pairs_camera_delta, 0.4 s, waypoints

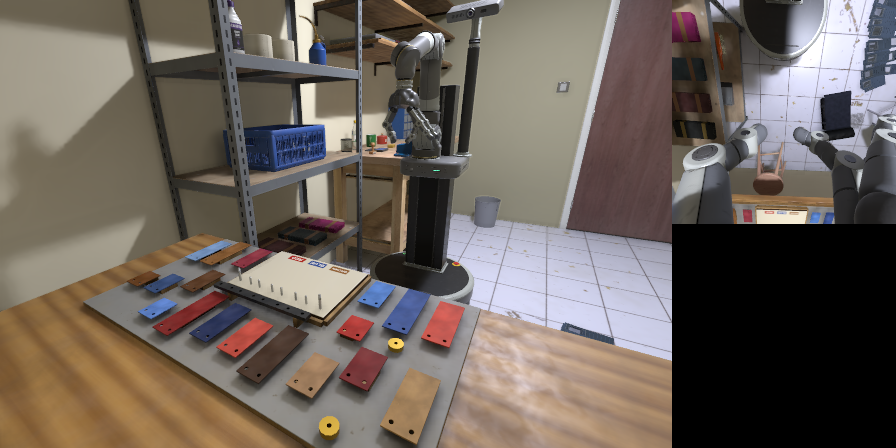R 256 -333 1232, 3 94 35, 85 16 -50, 34, tips 0 -35 176, 30 121 161, 0 23 177, -30 121 161. Base. Camera 408, -3 -94 -35

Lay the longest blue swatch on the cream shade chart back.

position x=+0 y=+0 z=+0 grip=+1 thumb thumb_x=+0 thumb_y=+5 thumb_z=+0 index index_x=+0 index_y=+4 index_z=-4 middle middle_x=+0 middle_y=+5 middle_z=+2 ring ring_x=+0 ring_y=+4 ring_z=-4 | base forward=+16 left=+1 turn_left=+7.0
